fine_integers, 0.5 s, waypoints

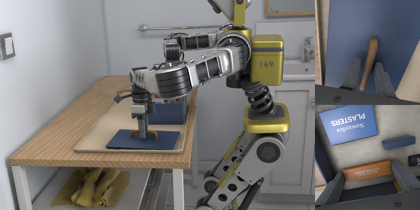R 289 17 78, 0 0 -100, 11 -99 0, 83. L 352 255 38, 0 0 -100, 2 -100 0, 26. Base. Camera -18 1411 534, 25 -92 -31, -97 -25 -5
28859,1674,7774,-31358,-1756,-18,8318,35247,25504,3751,-31386,-384,3,2619,0,0,0

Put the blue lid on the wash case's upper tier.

28860,1676,7674,-31371,-1758,-11,9818,35236,25484,3713,-31389,-390,5,19,0,0,3
